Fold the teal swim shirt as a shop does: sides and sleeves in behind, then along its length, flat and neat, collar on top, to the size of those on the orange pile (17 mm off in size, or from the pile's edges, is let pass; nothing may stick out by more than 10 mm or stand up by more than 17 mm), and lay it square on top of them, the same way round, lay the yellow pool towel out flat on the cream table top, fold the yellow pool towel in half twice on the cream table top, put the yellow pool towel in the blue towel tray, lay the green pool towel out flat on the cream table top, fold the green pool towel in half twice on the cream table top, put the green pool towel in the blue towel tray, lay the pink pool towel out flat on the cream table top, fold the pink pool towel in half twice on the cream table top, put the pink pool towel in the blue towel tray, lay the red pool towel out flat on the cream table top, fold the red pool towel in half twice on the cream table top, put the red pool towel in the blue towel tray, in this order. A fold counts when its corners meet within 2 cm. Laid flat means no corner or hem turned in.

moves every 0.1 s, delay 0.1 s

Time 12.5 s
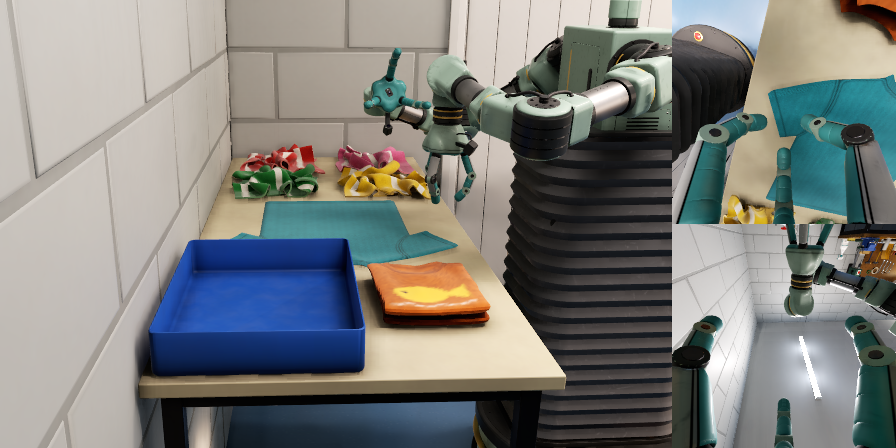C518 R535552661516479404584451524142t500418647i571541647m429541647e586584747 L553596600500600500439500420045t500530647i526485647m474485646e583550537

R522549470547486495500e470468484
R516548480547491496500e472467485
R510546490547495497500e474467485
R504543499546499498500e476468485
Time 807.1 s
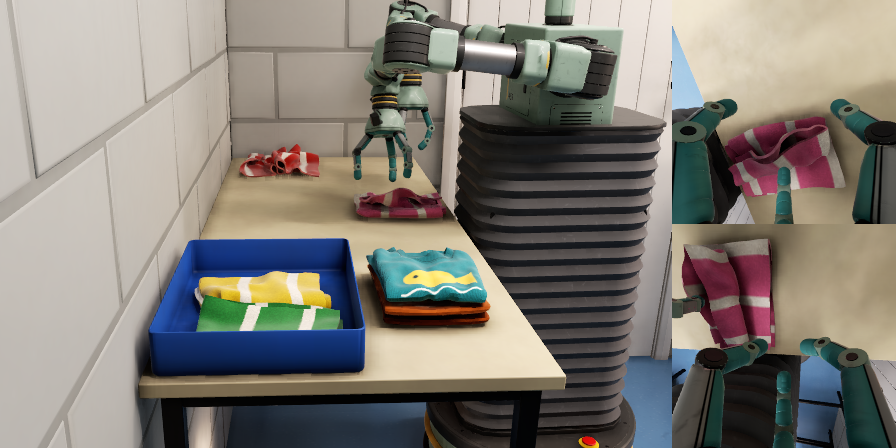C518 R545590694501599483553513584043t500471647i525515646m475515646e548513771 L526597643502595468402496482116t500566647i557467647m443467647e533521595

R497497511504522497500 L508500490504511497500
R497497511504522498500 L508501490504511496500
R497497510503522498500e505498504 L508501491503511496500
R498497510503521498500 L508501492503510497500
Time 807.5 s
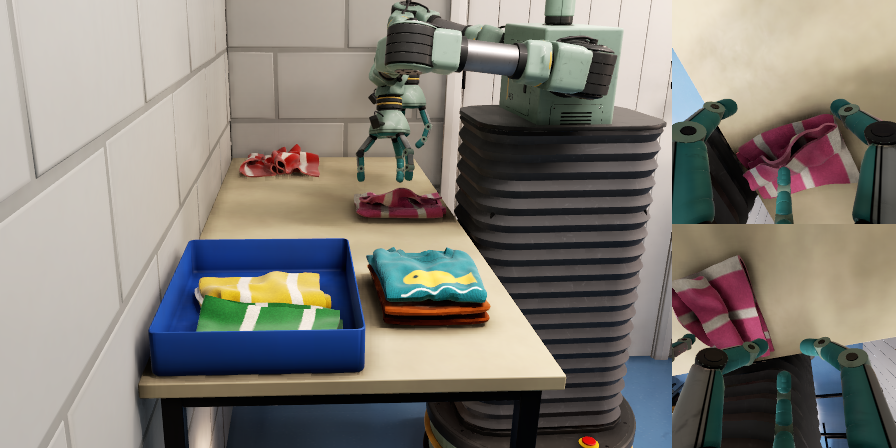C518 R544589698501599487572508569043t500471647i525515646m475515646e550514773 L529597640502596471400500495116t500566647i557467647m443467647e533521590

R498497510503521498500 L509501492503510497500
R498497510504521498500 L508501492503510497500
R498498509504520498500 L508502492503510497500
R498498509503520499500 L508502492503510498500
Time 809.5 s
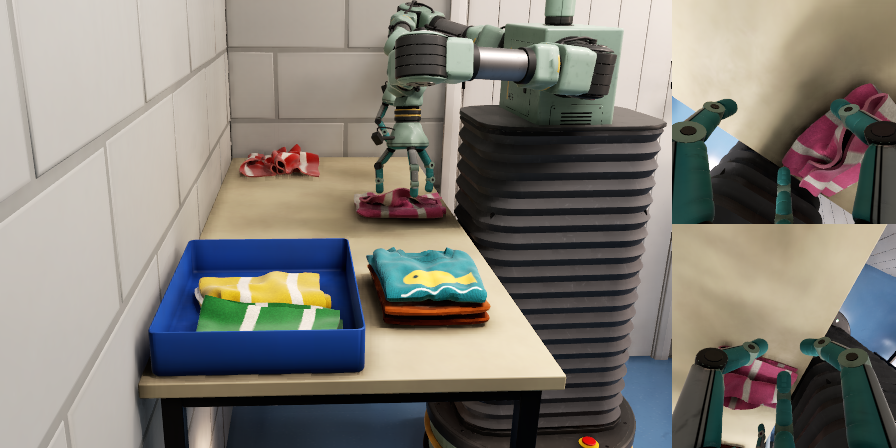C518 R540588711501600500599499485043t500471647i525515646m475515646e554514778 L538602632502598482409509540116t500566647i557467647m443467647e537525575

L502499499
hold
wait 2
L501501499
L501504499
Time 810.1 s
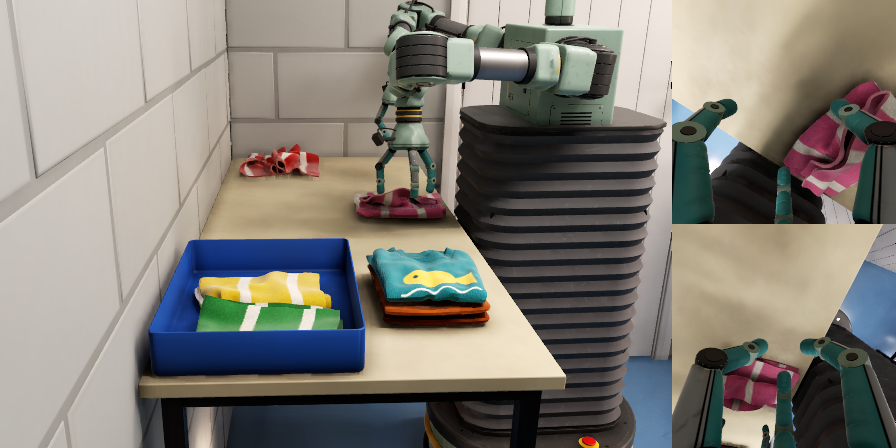C518 R540588711501600500599499483043t500471647i525515646m475515646e554514778 L538603632502598483409509541116t500566647i557467647m443467647e537525574

L501507499
L501508500
L501509500
L501509501
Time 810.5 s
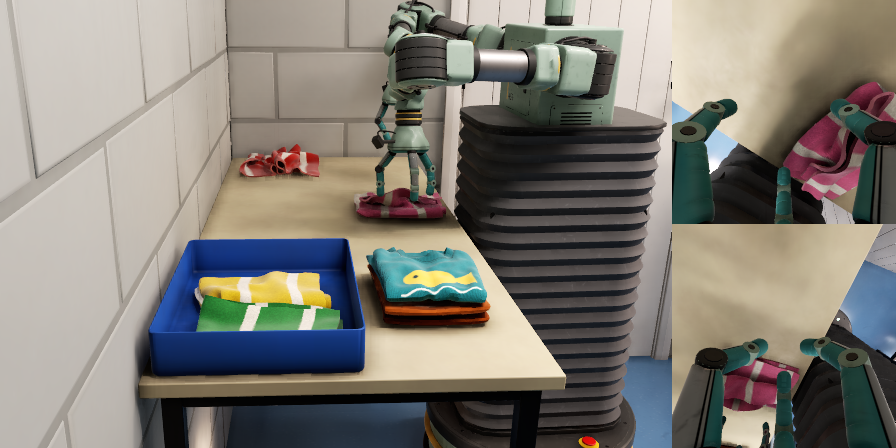C518 R540588711501600500599499483043t500471647i525515646m475515646e554514778 L538605631502598483409509541116t500566647i557467647m443467647e537527574

L501510501500501500500
L501510502
L501509503
L501508505
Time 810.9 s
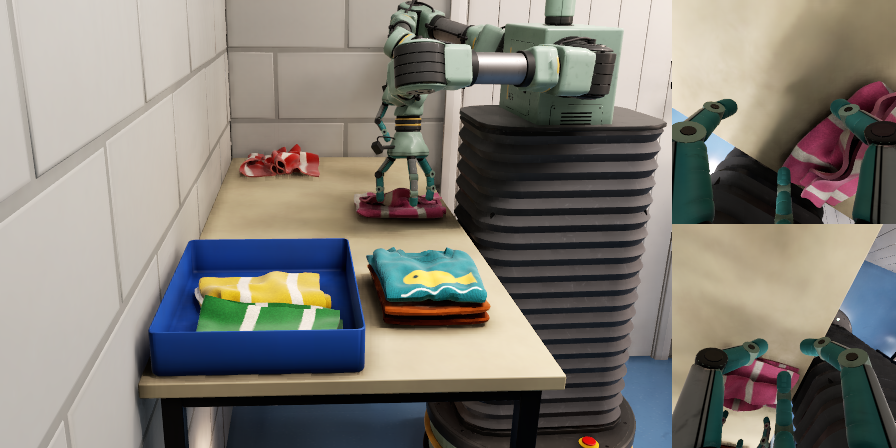C518 R540588711501600500599499483043t500471647i525515646m475515646e554514778 L538608632502598483409509542116t500566647i557467647m443467647e536529575

L500507507
L500506511
L499505514
L500504516
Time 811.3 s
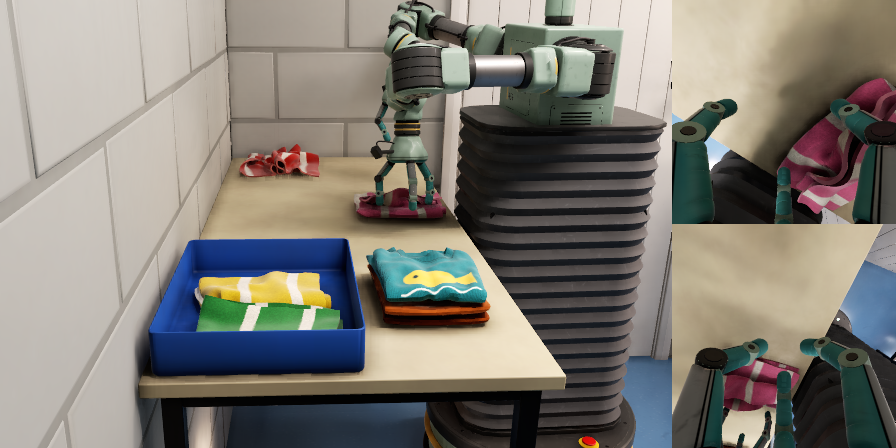C518 R540588711501600500599499483043t500471647i525515646m475515646e554514778 L538611634502598482410509542116t500566647i557467647m443467647e535531578

L499503516
L500502516
L500502516
L500501516
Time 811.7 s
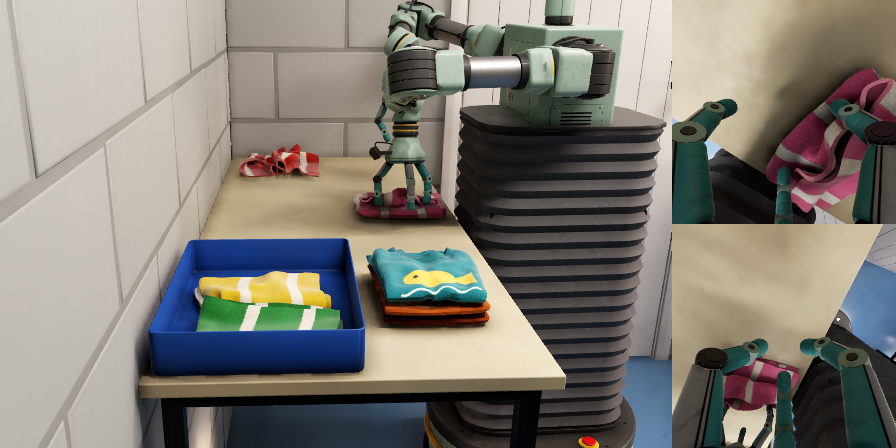C518 R540588711501600500599499483043t500471647i525515646m475515646e554514778 L538612640502598482410509542116t500566647i557467647m443467647e534533583

L499501516
L499500516
L499500516
L500500516
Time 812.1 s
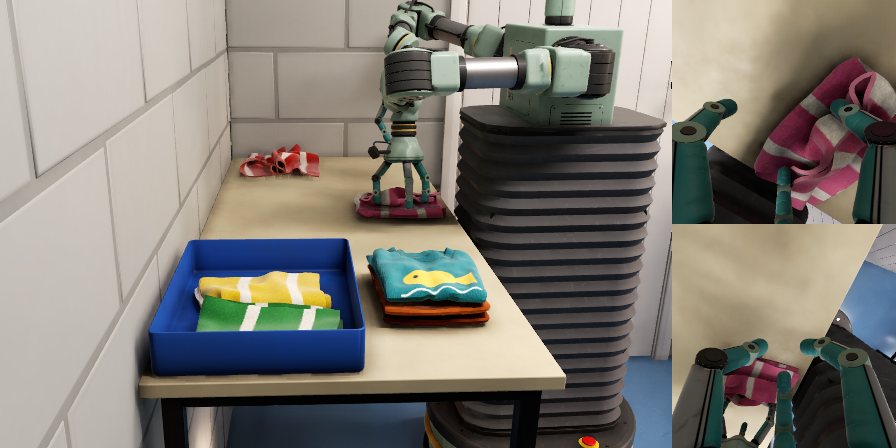C518 R540588711501600500599499483043t500471647i525515646m475515646e554514778 L537613645502598482410509542116t500566647i557467647m443467647e533534588

L500500516
L500501515
L500501515
L500500514
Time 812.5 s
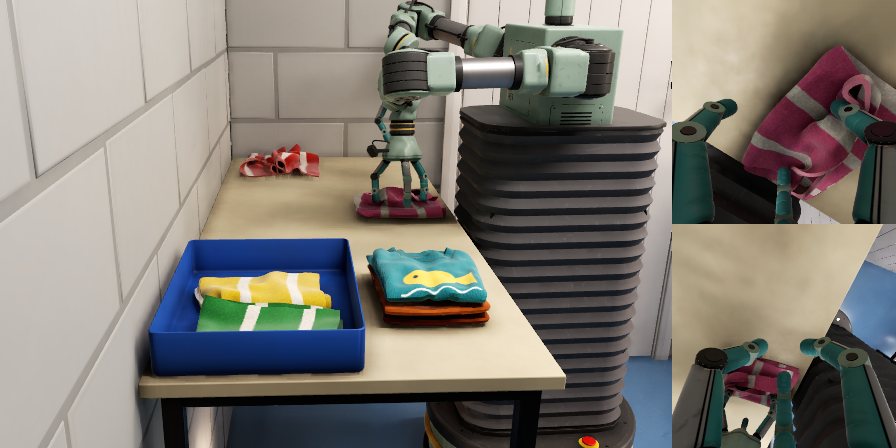C518 R540588711501600500599499483043t500471647i525515646m475515646e554514777 L537613650502598482410509542116t500566647i557467647m443467647e532535594

L500500513
L500500512
L500500511t500500499
L500500511
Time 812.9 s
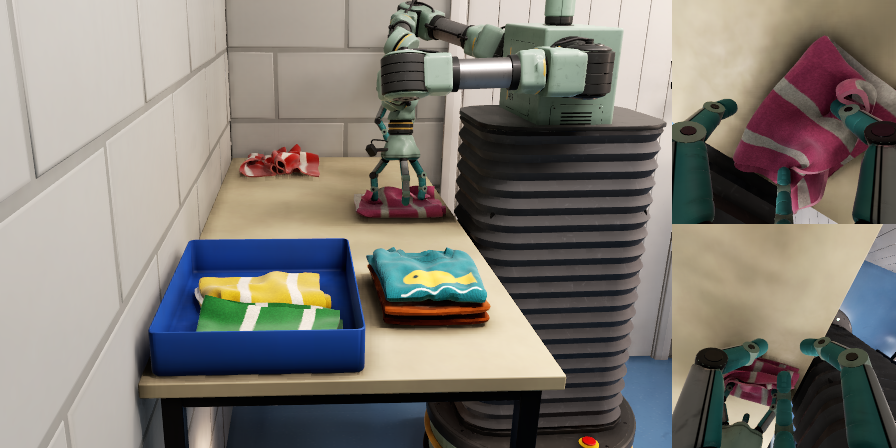C518 R540588711501600500599499483043t500471647i525515646m475515646e554514777 L536614655502598482410509542116t500566647i557467647m443467647e532535598

L500500510
L500500509
L500499507
L500499506
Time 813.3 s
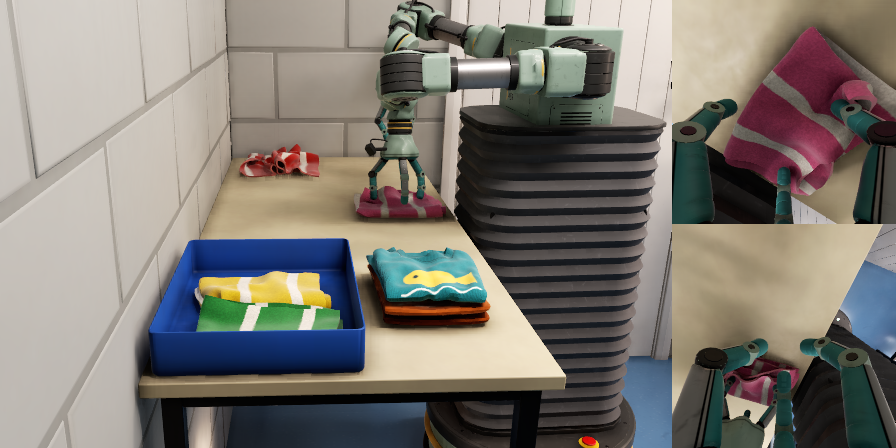C518 R540588711501600500599499483043t500471647i525515646m475515646e554514777 L536614658502598482410509542116t500566646i557467647m443467647e532536602

hold
hold
hold
hold
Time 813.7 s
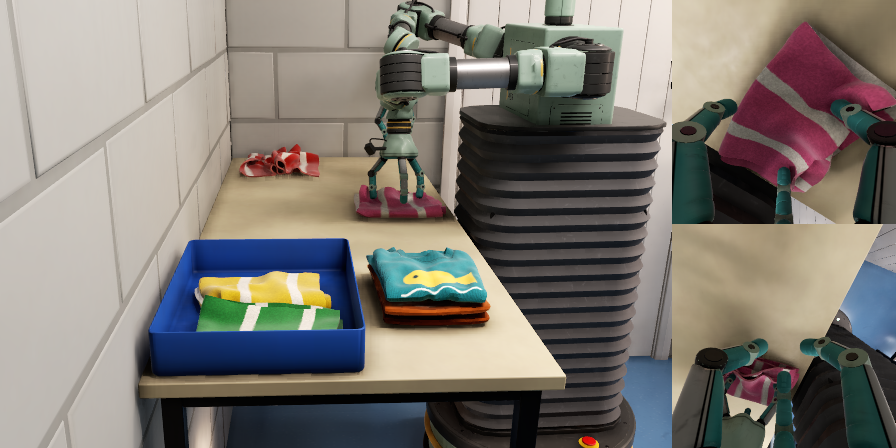C518 R540588711501600500599499483043t500471647i525515646m475515646e554513777 L536614660502598482410509542116t500566646i557467647m443467647e532536603

L501499501
L501499503
L501500505500501500500
L501500506500502500500
L500500507
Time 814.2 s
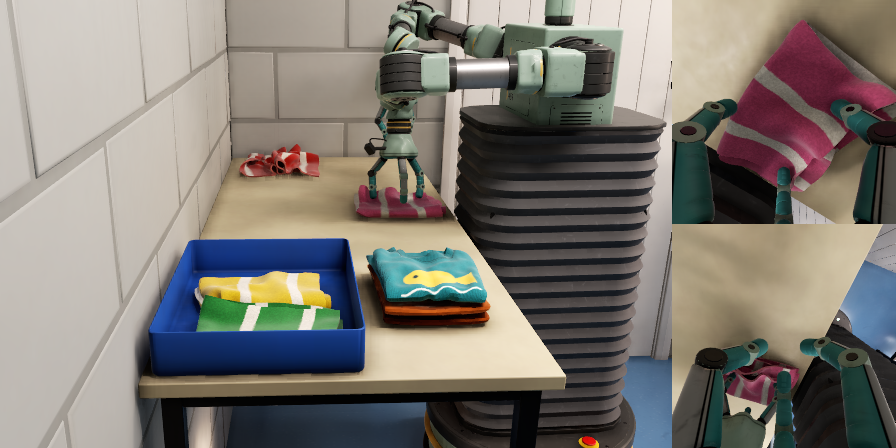C518 R540588711501600500599499483043t500471647i525515646m475515646e554513777 L536614661502598482410509542116t500566646i557467647m443467647e532536604

L500500508501503500500t500500501
L500500510
L500500511501503500500t500501501
L500500511500503500500
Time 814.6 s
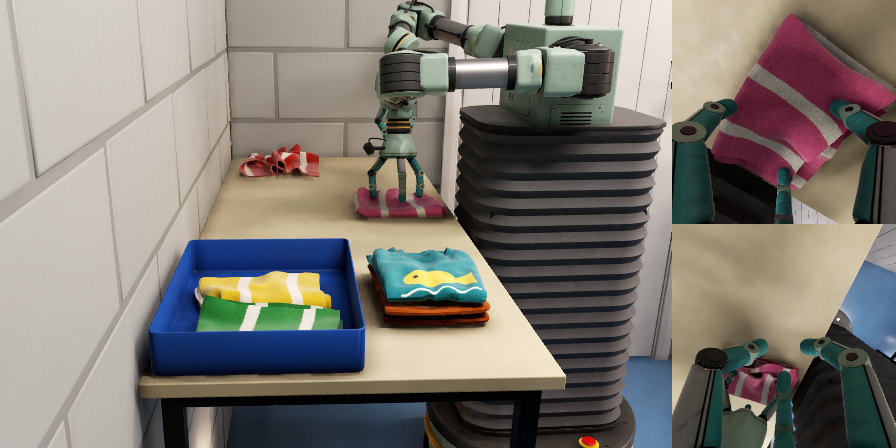C518 R540588711501600500599499483043t500471647i525515646m475515646e554513777 L536615664501599483411509544116t500565647i557467647m443467647e532536607

L500500510500503500500
L499500510500503500500
L499500509500503501500
L499500509500503501500t500500499
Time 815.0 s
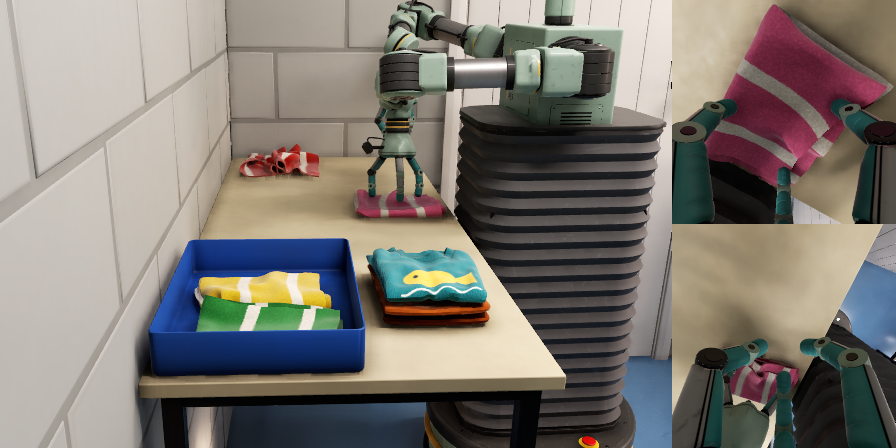C518 R540588711501600500599499483043t500471647i525515646m475515646e554514777 L535615667501599483412509547116t500566647i557467647m443467647e532536610

L499500508
L499499507500502500500
L499499505
hold
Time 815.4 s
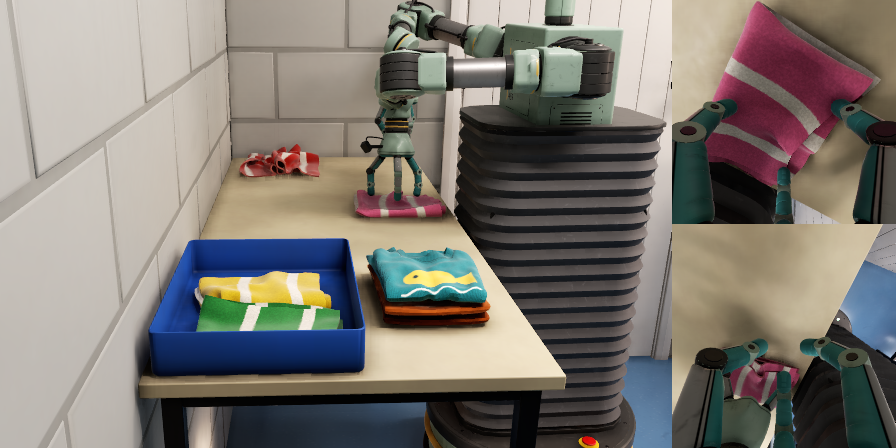C518 R540588711501600500599499483043t500471647i525515646m475515646e554513777 L534615670500598483414509550116t500566646i557467647m443467647e532536613

L500499501
hold
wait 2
R501500499500502500500t500491500i508504500m492504500 L501495499501501501500
R501501498501503501500t500486500i512507500m488507500 L501491499
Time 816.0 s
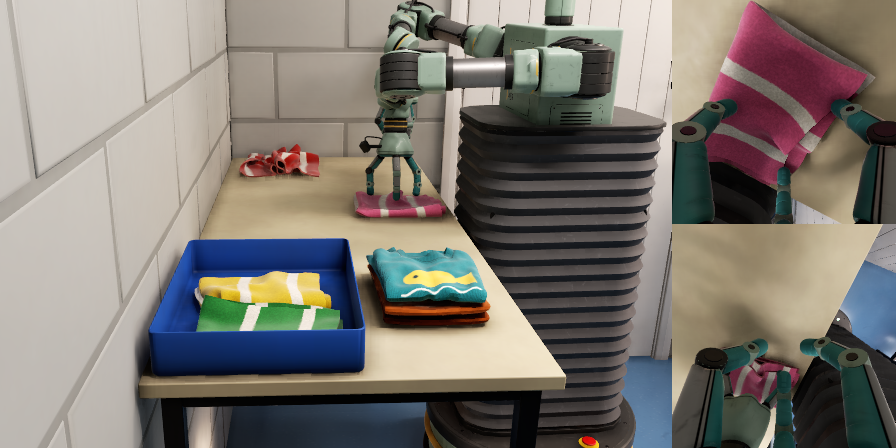C518 R540588711501600500599499483043t500471647i525515646m475515646e554513777 L534616671500598483414509550116t500566646i557467647m443467647e532536614

R500503497501504501500t500488500i511506500 L500486499502501502500
R500504495501504501500 L499484499
R500505494500505500500 L498483498502500502500
R500506493500506500500 L497483498502500502500
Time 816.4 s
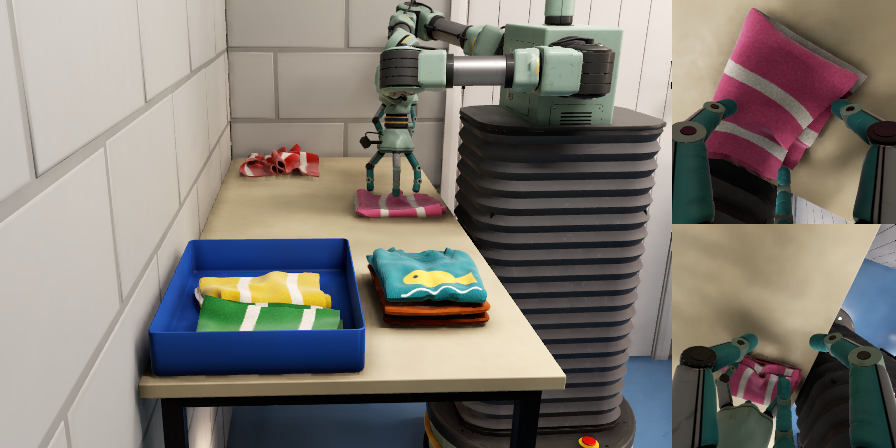C518 R539589710500600501598500480068t500458647i536521646m464521646e553514777 L534612671498599484414507551116t500566646i557467647m443467647e532534613

R500508492500507500500 L495485498503500502500
R500510491500507501500 L493488499503501502500
R499513489500507500500 L490491498504501501500
R499514488500508500500 L486493498504500501500
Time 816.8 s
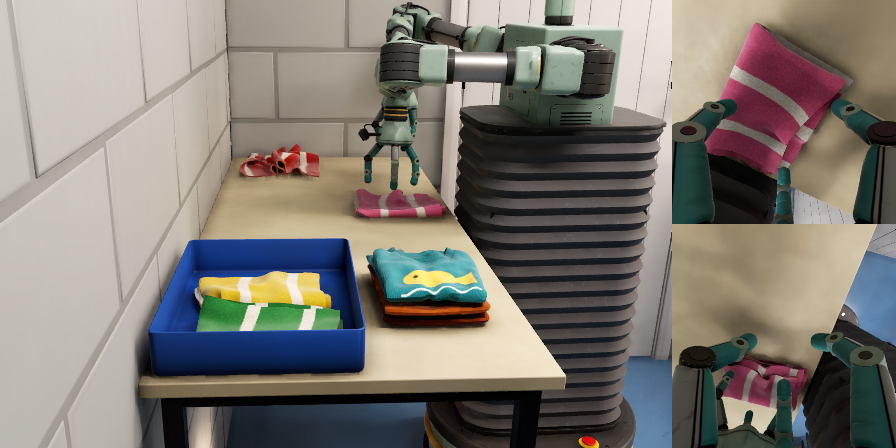C518 R539592708500600501596500473070t500457647i537521646m463521646e550516775 L532608671496599487414504551116t500566646i557467647m443467647e532531611

R499515486500508500500 L481494498505500501500
R499515485500509500500 L478495498505500501500
R498514483500509501500 L475496498505500502500
R496512482501509501500 L473496497504500502500
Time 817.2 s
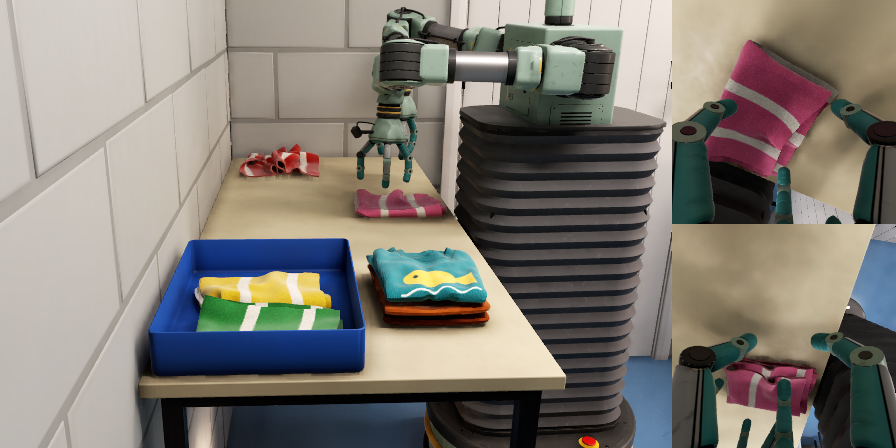C518 R538597704500600501593500464070t500457647i537521646m463522646e546519771 L526606671495600492414500552116t500566646i557467647m443467647e532531608

R494509480502508501500 L472497497504500501500
R493507479503508500500 L472497497
R492506478504508500500 L473499497
R491506478504508500500 L474500497501500501500
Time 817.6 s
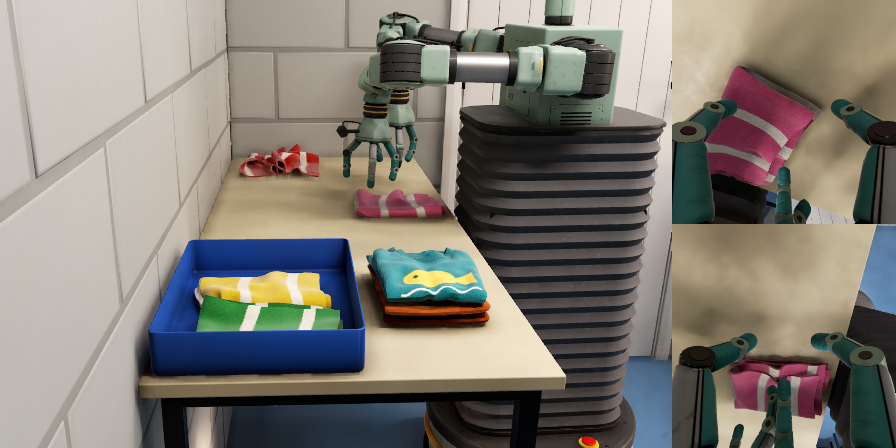C518 R536601699500600502590501456070t500457647i537521646m463522646e540522764 L517606671494600496415497552116t500566646i557467647m443467647e532531605

R491506478504508500500 L476503497501500501500
R491506480503507501500 L477506497
R492507482502507501500 L479509497
R494509484501506501500 L481511498
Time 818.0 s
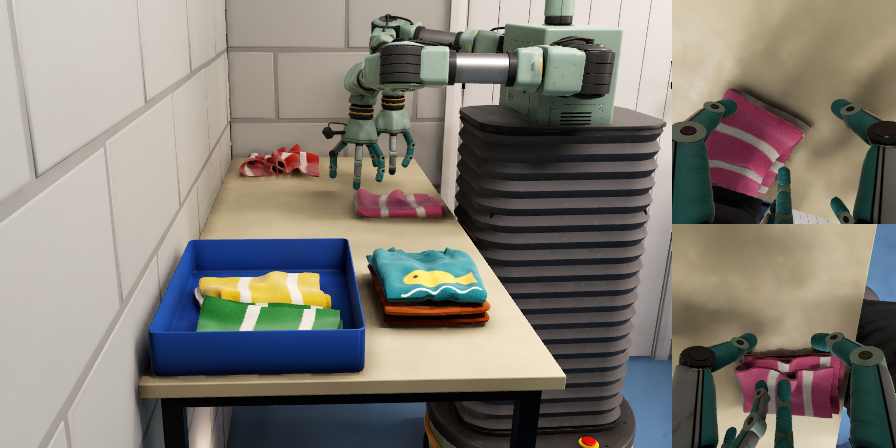C518 R533603692500600507585503448070t500457647i537521646m463522646e535523755 L509607670494600497415497552116t500566646i557467647m443467647e532532606

R495510486500506500500 L484512498
R496511488500506500500 L488512499
R497511490500505500500e494507487 L492512498
R498510491500505500500e495507489 L496511498
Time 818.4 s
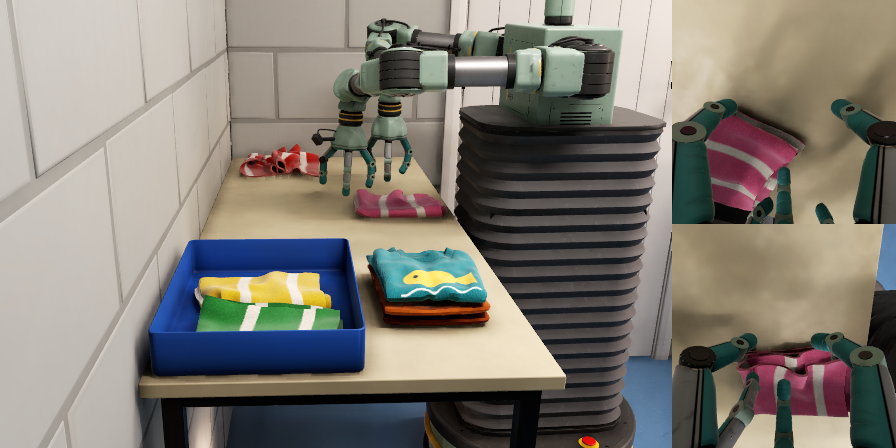C518 R531607688501600507582504443070t500457647i537521646m463522646e532526750 L503611670494600497415497552116t500566646i557467647m443467647e532535607

R498509492 L498510498
R500508494500503500500 L499509499
R500505496 L500506499
hold
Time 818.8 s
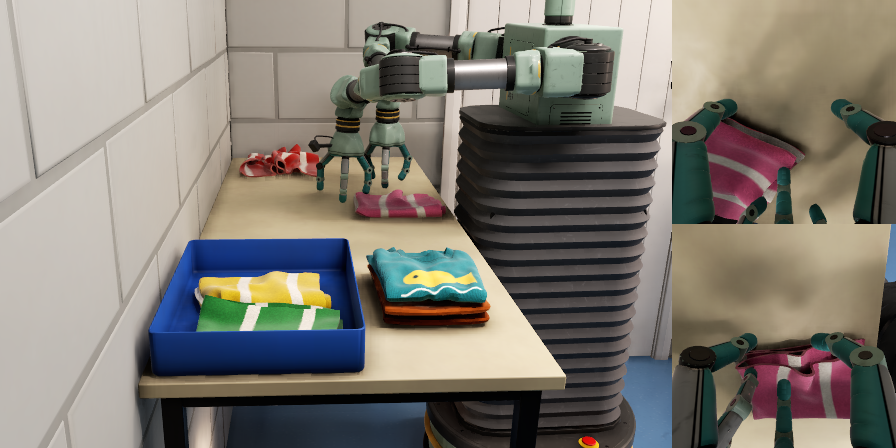C518 R530610685501600507579504439070t500457647i537521646m463522646e530528747 L502614669494600497415496552116t500566646i557467647m443467647e532537608

hold
hold
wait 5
R501498499 L501500499
L501503499
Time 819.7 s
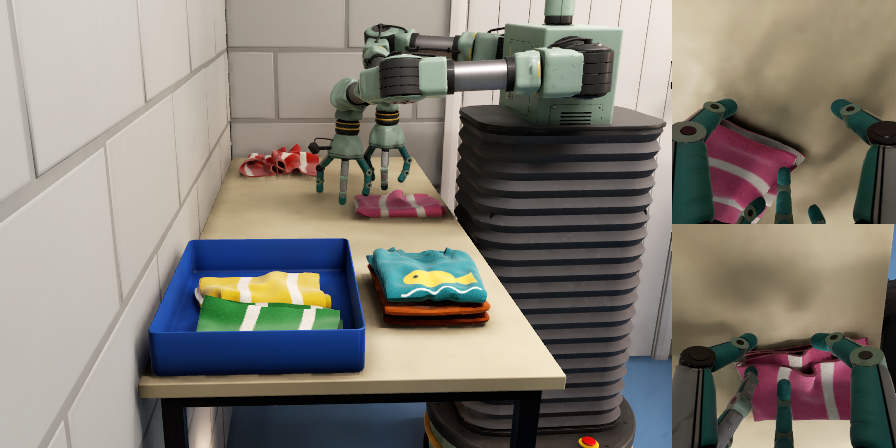C518 R530611685501600507579504438070t500457647i537521646m463522646e530529747 L502616669494600497415496552116t500566646i557467647m443467647e532538608

L501506499
L501507500
L501506500
L501505499
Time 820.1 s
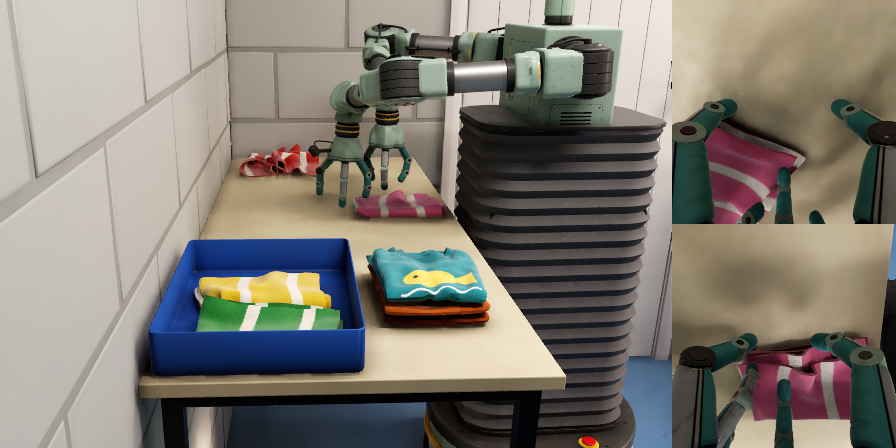C518 R530611685501600507579504438070t500457647i537521646m463522646e530529747 L501617669494600497415496552117t500566646i557467647m442467646e532539608

hold
hold
L502501499m501501501
hold
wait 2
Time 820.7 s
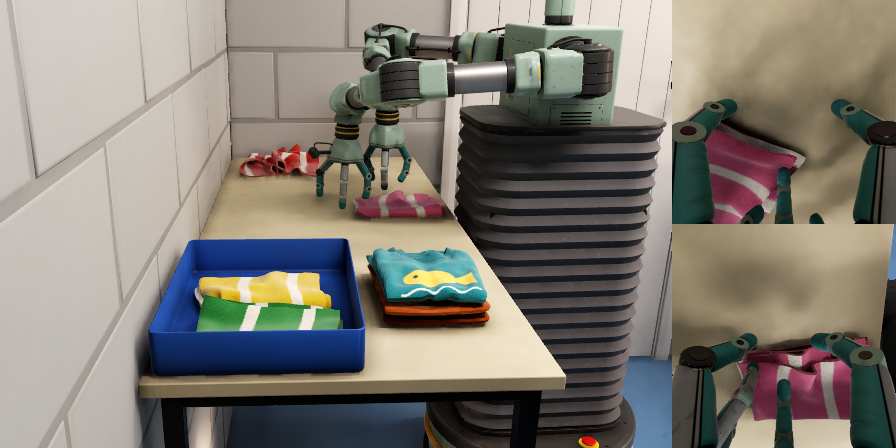C518 R530611685501600507579504438070t500457647i537521646m463522646e530529747 L502618669495600497414497552116t500566646i557467647m443467647e532540608

hold
Re501512504 L501501499
Re502523506 Le500503503
R501499500e504533509
Re504534507
Re505535506
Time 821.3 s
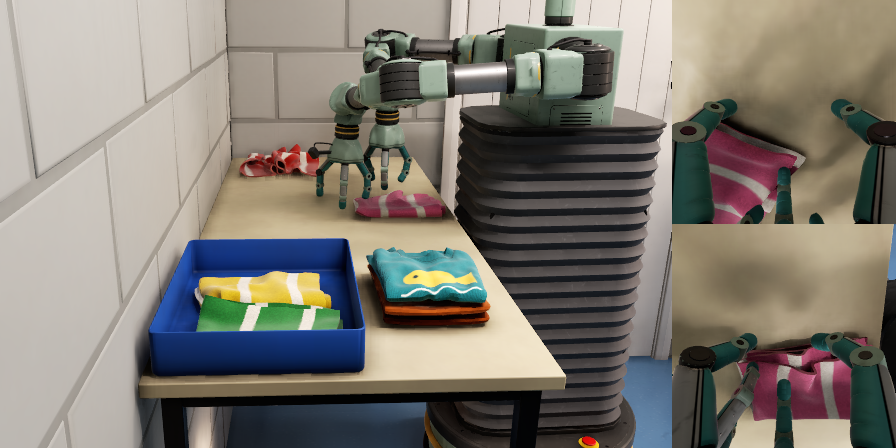C518 R530611685501600507579504438070t500457647i537521646m463522646e531534748 L502618669495600498414497552116t500566646i557467647m443467647e532540608

R501501500e504529503
R500502499e503521502
R500505499
R500507499
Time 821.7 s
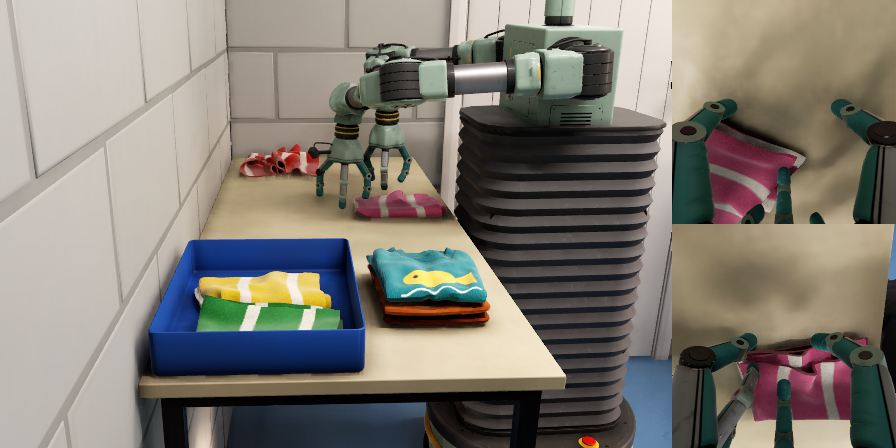C518 R529611685501600507579503438070t500457647i537521646m463522646e532544750 L501618669495600498415497552116t500566646i557467647m443467647e532540608

R500508499
R500509499
R502509499499499501500
R506509500499498501500
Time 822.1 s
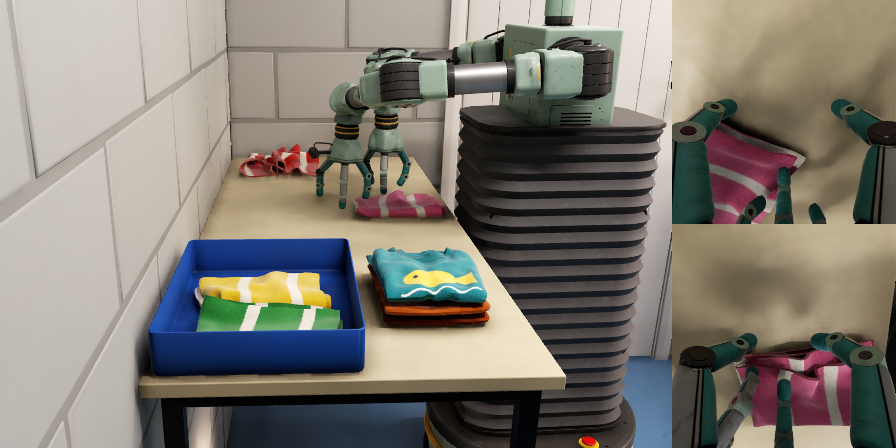C518 R529614685501600507579504438070t500457647i537521646m463522646e532546750 L501618669495600498414497552116t500566646i557467647m443467647e532540608

R509507500500497500500
R512505500500496500500
R513503499500495500500
R514501499500494500500
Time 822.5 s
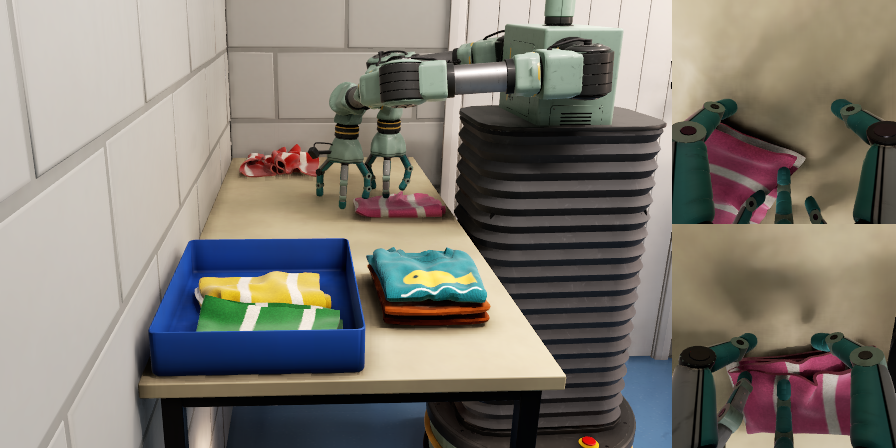C518 R531617685501600507580504440070t500457647i537521646m463521646e533548750 L502618669495600498414497552116t500566646i557467647m443467647e532540608

R514500500500494500500
R514500500500493500500m500501501
R513500500500493500500
R513500500500492500500m501501501
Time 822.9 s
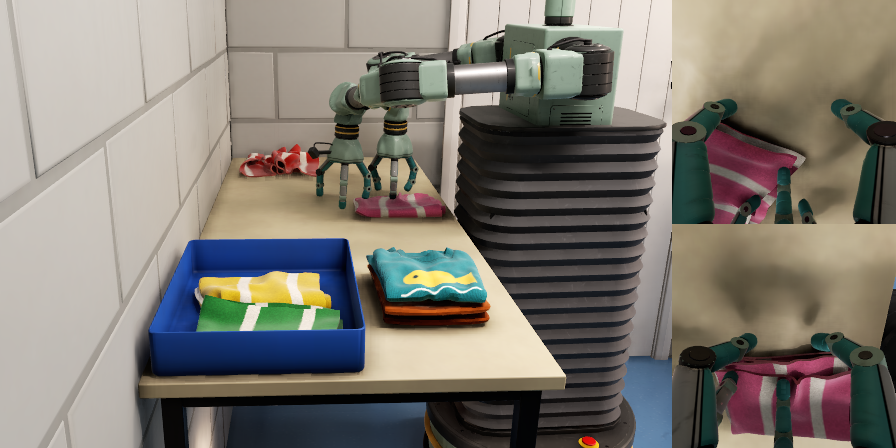C518 R535617685500600507584504446070t500457647i537521646m462521646e533549750 L502618669495600498414497552116t500566646i557467647m443467647e532540608

R513499500501492500500
R514499500501492500500m502504500
R514499500501492500500
R514499500500492499500m503507500
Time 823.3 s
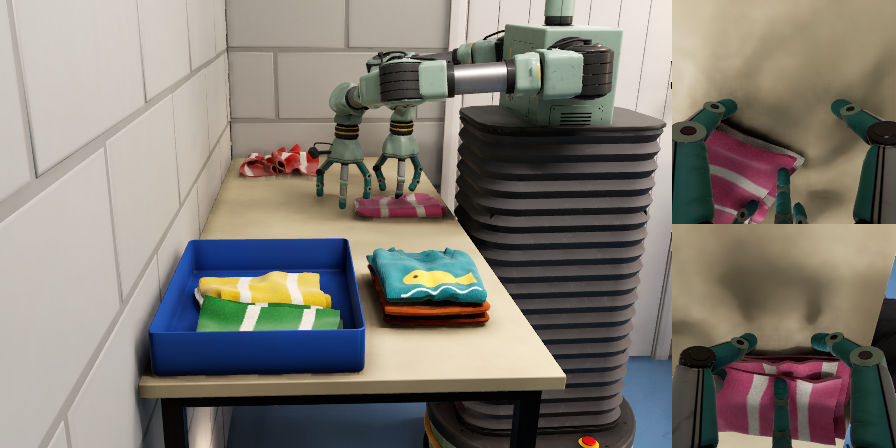C518 R538617685499600507588504453069t500457647i537521646m461517647e533548750 L502618669495600498415497552117t500566646i557467647m442465646e532540608

R513500500500492499500m502508500 Lm503503500
R512500500500492499500m502509500 Lm503504500
R512500500501492500500 Lm503504501
R511500500501492500500
